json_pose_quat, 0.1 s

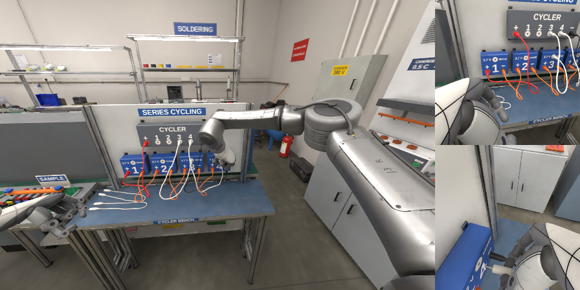R 725 -64 950, 44 30 -85, -2 -94 -34, 0, tips 18 40 122, 20 61 123, 7 49 68, -11 47 60. L 450 361 962, 5 -57 -82, -100 -9 0, 11, tips 17 -31 122, 18 -70 123, 7 -47 80, -11 -43 71. Base. Camera 146 -5 1339, 90 -7 -44, -8 -100 0
{"right": {"position": [0.725, -0.064, 0.950], "rotation": [0.168, -0.960, 0.049, -0.220], "gripper": 0.000, "thumb": [0.018, 0.040, 0.122], "index": [0.020, 0.061, 0.123], "middle": [0.007, 0.049, 0.068], "ring": [-0.011, 0.047, 0.060]}, "left": {"position": [0.450, 0.361, 0.962], "rotation": [0.203, 0.705, -0.641, 0.223], "gripper": 0.011, "thumb": [0.017, -0.031, 0.122], "index": [0.018, -0.070, 0.123], "middle": [0.007, -0.047, 0.080], "ring": [-0.011, -0.043, 0.071]}, "base": [0.000, 0.000, 0.000]}

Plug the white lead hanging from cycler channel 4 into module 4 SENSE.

{"right": {"position": [0.729, -0.063, 0.948], "rotation": [0.154, -0.960, 0.091, -0.214], "thumb": [0.019, 0.049, 0.118], "index": [0.021, 0.052, 0.118], "middle": [0.007, 0.049, 0.067]}, "left": {"thumb": [0.016, -0.032, 0.122], "middle": [0.007, -0.047, 0.081]}}
